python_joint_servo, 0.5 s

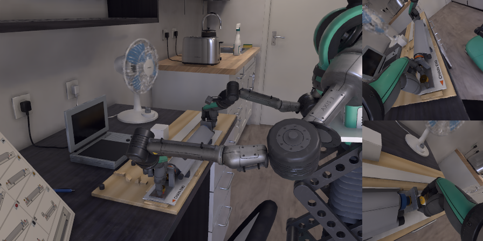R joints 13 15 -21 106 -20 -84 55, 511 -221 44, 8 -8 -99, 81 -57 11, 12, tips 15 28 124, 16 66 126, 7 45 62, -10 43 56, -22 42 51. L joints 36 46 -27 70 94 -78 -80, 504 303 43, 0 -10 -99, -21 97 -10, 11, tips 15 -30 125, 16 -68 125, 7 -44 63, -10 -43 56, -22 -42 51. Torso joints 266. Base. Camera 182 1004 511, 33 -89 -33, -94 -35 0
right.servo_j([0.234, 0.255, -0.359, 1.846, -0.348, -1.462, 0.968])
right.gripper.move(0.012)
right.move_thumb(0.015, 0.028, 0.124)
right.move_index(0.016, 0.066, 0.126)
right.move_middle(0.007, 0.045, 0.062)
right.move_ring(-0.010, 0.043, 0.056)
right.move_little(-0.022, 0.042, 0.051)
left.servo_j([0.625, 0.801, -0.479, 1.220, 1.637, -1.360, -1.403])
left.gripper.move(0.011)
left.move_thumb(0.015, -0.030, 0.125)
left.move_index(0.016, -0.068, 0.125)
left.move_middle(0.007, -0.044, 0.063)
left.move_ring(-0.010, -0.043, 0.056)
left.move_little(-0.022, -0.042, 0.051)
torso.move(0.266)
base.move(0.000, 0.000, 0.000)

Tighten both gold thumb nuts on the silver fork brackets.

right.servo_j([0.213, 0.679, -0.344, 1.871, 0.538, -0.971, 0.196])
right.gripper.move(0.019)
right.move_thumb(0.015, 0.023, 0.124)
right.move_index(0.016, 0.071, 0.126)
right.move_ring(-0.010, 0.042, 0.056)
right.move_little(-0.021, 0.041, 0.052)
left.servo_j([0.184, 0.899, -0.272, 1.755, 1.008, -0.841, -0.181])
left.gripper.move(0.017)
left.move_thumb(0.015, -0.026, 0.125)
left.move_index(0.015, -0.073, 0.125)
left.move_middle(0.007, -0.044, 0.064)
left.move_ring(-0.011, -0.043, 0.056)
